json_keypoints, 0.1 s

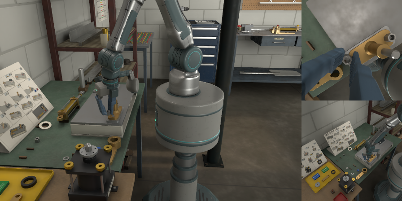R 358 227 941, 13 -16 -98, -74 -67 1, 18. Base. Camera 69 1198 1441, 10 -91 -41, -99 -11 0
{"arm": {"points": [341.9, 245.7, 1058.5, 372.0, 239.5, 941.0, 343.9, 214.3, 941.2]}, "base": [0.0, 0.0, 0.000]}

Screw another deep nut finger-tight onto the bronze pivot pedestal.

{"arm": {"points": [328.8, 230.9, 1056.5, 352.1, 218.5, 939.0, 337.2, 205.1, 939.2]}, "base": [0.0, 0.1, 0.000]}
